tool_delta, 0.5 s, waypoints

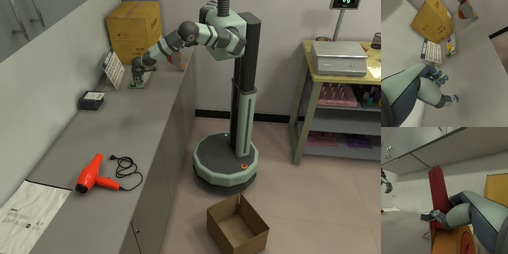R -140 898 1929, -40 37 -84, -75 -66 7, 8, tips 29 29 102, 18 54 105, 4 45 104, -10 42 101. L -310 837 1373, 1 100 0, 41 0 -91, 39, tips 12 -13 104, 18 -65 105, 3 -65 105, -11 -66 102. Base. Camera 1895, -3 64 76, 100 4 0

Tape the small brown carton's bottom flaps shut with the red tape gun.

R494499573530469504493t486539473i497468481m500487492r500500500 L500500500500500500501t500500500i500500500m500499500r500500500 B500500500
